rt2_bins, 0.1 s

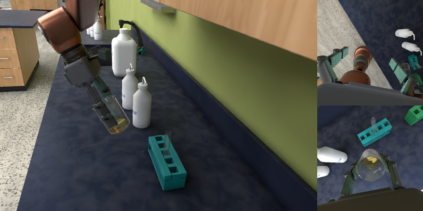R 425 -441 155, 24 -42 -88, -86 -50 0, 68. L 588 -35 417, 0 0 -100, 0 -100 0, 138. Camera -41 -828 508, 79 40 -47, 49 -87 7

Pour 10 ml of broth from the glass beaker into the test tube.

0 132 114 135 118 123 129 147 128 128 128 128 128 128 0
